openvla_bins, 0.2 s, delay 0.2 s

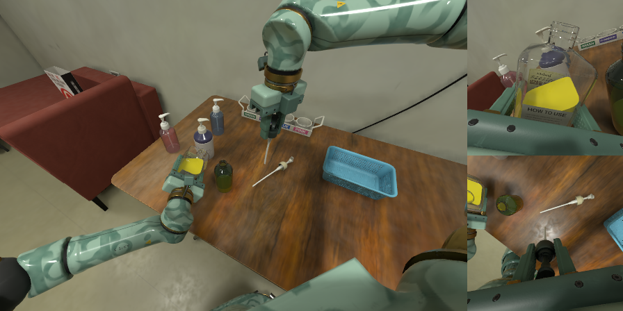R 94 -62 429, 0 67 74, 86 -38 34, 29. L -147 30 578, 0 -67 74, 79 45 41, 72. Base. Head -20 48. Camera 555, 0 -67 -74

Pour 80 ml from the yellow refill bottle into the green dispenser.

128 128 128 128 128 128 56 135 124 123 130 100 153 154 128 128 128 128 128
